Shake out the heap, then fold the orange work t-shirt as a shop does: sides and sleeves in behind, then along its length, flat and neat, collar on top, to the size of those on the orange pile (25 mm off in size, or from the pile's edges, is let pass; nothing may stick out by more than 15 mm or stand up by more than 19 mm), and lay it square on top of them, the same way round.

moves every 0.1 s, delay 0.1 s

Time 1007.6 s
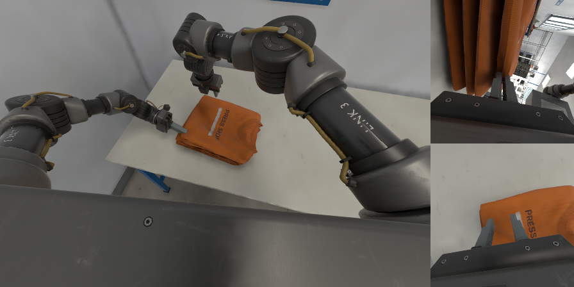C560 R497620385515591538593500463036e531542322 L468642348588532465529405488005e384579319 E505560

L495500502
L495500502
L495500503
L496500503
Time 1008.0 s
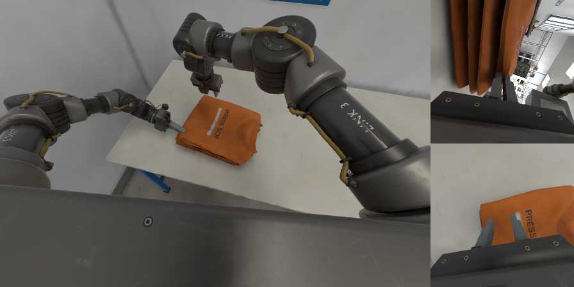C560 R497620385515591538593500463036e531542322 L466642349588532465529405488005e384579319 E505560

L496500503
L496500502
hold
hold
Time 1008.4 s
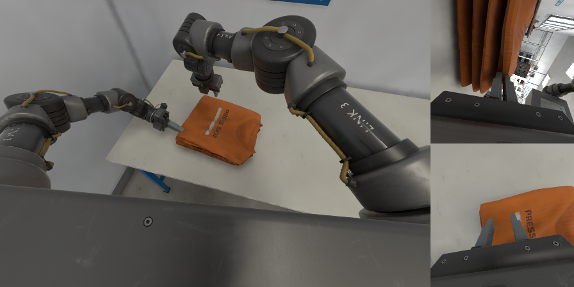C560 R497620385515591538593500463036e531542322 L464642350588531465529405488005e384578319 E505560

L499499500
hold
hold
hold
